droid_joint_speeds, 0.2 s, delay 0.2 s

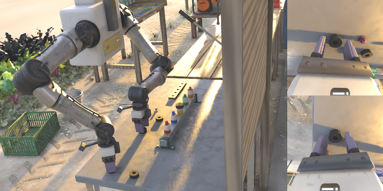R joints 28 89 -82 114 61 -43 10, 245 -503 31, 0 0 -100, -45 89 0, 52. L joints 42 -10 -93 87 43 -93 94, 268 -185 30, 0 0 -100, 5 100 0, 52. Torso joints 423. Camera 855 -1532 837, -35 85 -40, 94 33 -12

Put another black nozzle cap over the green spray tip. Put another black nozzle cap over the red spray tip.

[-0.02, -0.04, -0.01, -0.02, -0.03, 0.02, 0.03, 0.72, -0.02, 0.01, -0.01, -0.02, -0.01, 0.03, -0.01, 0.72, 0.000]
